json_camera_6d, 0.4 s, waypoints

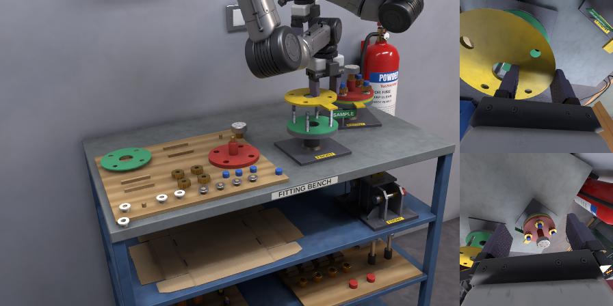R 258 -409 1604, 13 83 54, 60 -50 62, 94. L 275 -181 1378, 7 90 43, 92 -22 32, 55. Base. Camera 609, -6 -91 -42
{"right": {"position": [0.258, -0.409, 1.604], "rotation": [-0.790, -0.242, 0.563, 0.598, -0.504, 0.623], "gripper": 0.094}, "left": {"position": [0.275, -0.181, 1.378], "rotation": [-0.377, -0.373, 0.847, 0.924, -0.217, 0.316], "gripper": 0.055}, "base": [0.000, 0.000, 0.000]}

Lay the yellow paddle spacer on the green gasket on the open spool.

{"right": {"position": [0.258, -0.409, 1.604], "rotation": [-0.790, -0.242, 0.563, 0.598, -0.504, 0.623], "gripper": 0.094}, "left": {"position": [0.281, -0.168, 1.383], "rotation": [-0.375, -0.368, 0.851, 0.925, -0.207, 0.318], "gripper": 0.040}, "base": [0.000, 0.000, 0.000]}
